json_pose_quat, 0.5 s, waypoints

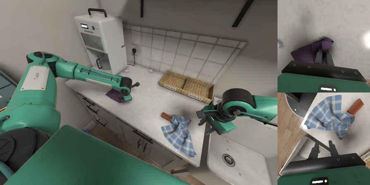R 428 -194 123, 1 1 -100, 79 61 1, 35. L 525 299 21, 23 23 -95, -66 -67 -33, 12. Base. Head 22 46. Camera 128 30 577, 64 26 -72, 37 -93 0
{"right": {"position": [0.428, -0.194, 0.123], "rotation": [0.001, 0.442, 0.897, 0.004], "gripper": 0.035}, "left": {"position": [0.525, 0.299, 0.021], "rotation": [0.151, -0.913, 0.374, -0.066], "gripper": 0.012}, "base": [0.000, 0.000, 0.000], "head": [0.384, 0.803]}

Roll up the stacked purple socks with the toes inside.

{"right": {"position": [0.429, -0.194, 0.123]}, "left": {"position": [0.526, 0.317, 0.050], "rotation": [0.002, -0.962, 0.274, -0.014], "gripper": 0.006}, "head": [0.382, 0.803]}
